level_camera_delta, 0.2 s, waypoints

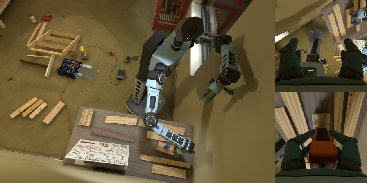R 413 1278 81, -2 100 -2, -29 -2 -96, 34, tips 19 -22 130, 19 27 131, -19 25 131, -19 -24 131. L 517 873 394, 0 100 0, -60 0 -80, 112, tips 19 66 131, 19 -66 131, -19 -66 131, -19 66 131. Base. Camera 1441, 7 91 40, 100 -8 0

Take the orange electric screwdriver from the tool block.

R500469500500500500485t499539475i500442450m500445451r500555452 L500500500500500500500 B500500500
